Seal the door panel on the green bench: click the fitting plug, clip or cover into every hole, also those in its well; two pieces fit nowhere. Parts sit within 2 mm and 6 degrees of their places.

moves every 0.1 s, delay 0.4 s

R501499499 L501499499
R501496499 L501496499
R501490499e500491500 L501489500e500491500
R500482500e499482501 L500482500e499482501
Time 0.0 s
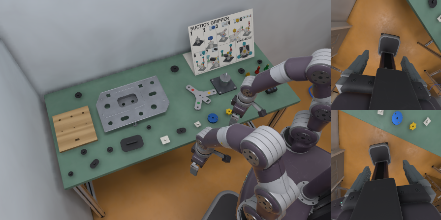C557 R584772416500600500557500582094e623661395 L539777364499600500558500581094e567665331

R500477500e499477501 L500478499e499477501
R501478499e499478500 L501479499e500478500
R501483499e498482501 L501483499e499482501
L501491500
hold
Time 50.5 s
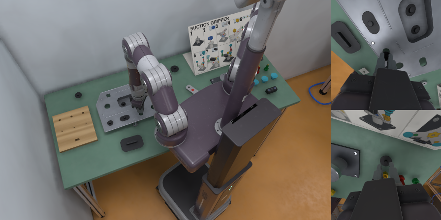C557 R620828540500600499566501575021e610707513 L470818455500600500529500596011e476691446

R500509498 L500508498500491500500
R499506498 L499505498500480500500
R499503499 L499504498500474500500
L499503498500473500500
L500503497500486500500
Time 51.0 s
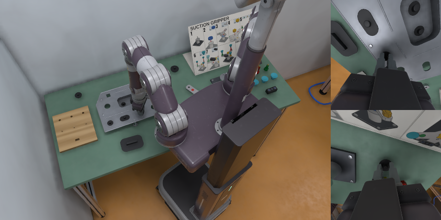C557 R620836540500600499566501575021e611713515 L470824455500600501528500596011e475697448

L500504497500502500500
L500506497500507500500
L500508497
L500507497
Le502507497
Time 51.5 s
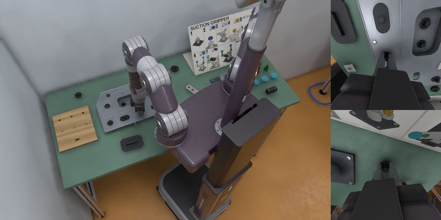C557 R620837540500600500566500575021e611715515 L470824455499600500495500600011e475698448

hold
hold
R499499500500500500479 L500502498
L500498498
hold
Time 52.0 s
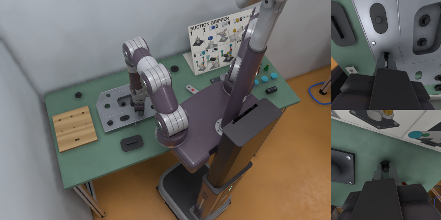C557 R620837540500600500566500575021e611715515 L470825455499600501500499600011e475698447

L500497498
hold
hold
hold
hold
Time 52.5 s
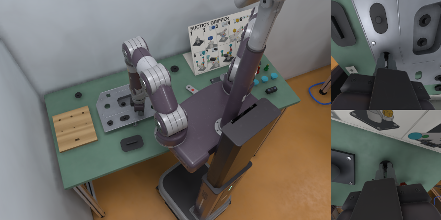C557 R619837541500600499566501575011e611715515 L470825455500600500500500600011e475698447

hold
L500497498500500500512
hold
R500498498 L501499497
R500490498 L501498497
R499479499 L500495498
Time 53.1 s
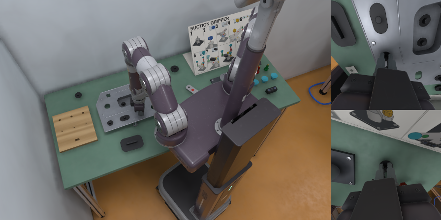C557 R619837541500600500566501575011e611715515 L470825455500600500500500600016e475698448

R495466499 L499491497
R489459497 L499489496500499500500
R478458496 L499488494501498500500
R467461495 L499489491500497500500
R457472493 L498492488500497500500
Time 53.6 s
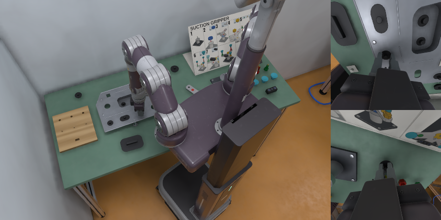C557 R620833541500600500566500575011e611711514 L470823455500600500500500600023e475696448

R450483491 L496496486500497500500
R447490490 L496498485500497500500
R446493488 L497499484500497499500
R446497486e479496498 L497500484500497499500e491500494
R447499484 L496500484500497500500
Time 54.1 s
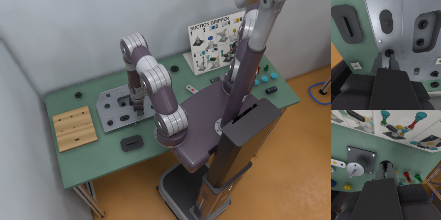C557 R604814538500600500566500575011e600693511 L469817451499600500496499600023e475691445

R447501482 L496501484500497500500
R446502480 L496502484500497500500
R448501479 L496502485500497500500
R449500477 L497503485500497500500
R450501476 L497503485500497500500
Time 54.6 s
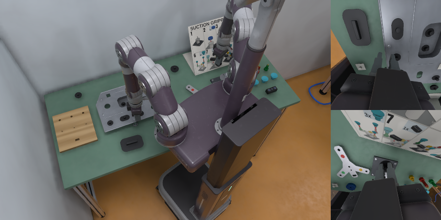C557 R577811532501600500566500575011e581688509 L467817444500600500491500600023e471690441

R450502474 L497503485500497500500
R451502472 L496503486500497500500
R452501470 L496504486500497501500
R454501468 L497504485500497501500
R455501467 L497503485500497500500
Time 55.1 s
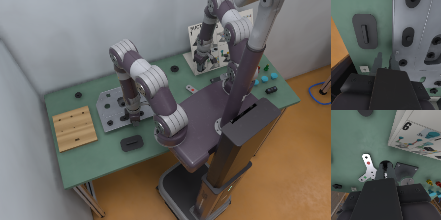C557 R550812521501600500566499575011e560688504 L465819436500600500485500599023e466692437

R456501466 L497503486500497500500
R456501465 L497503486499497500500
R458502463 L497503486499497500500
R459502461 L497503486500497500500
R461501460 L497504486500497500500
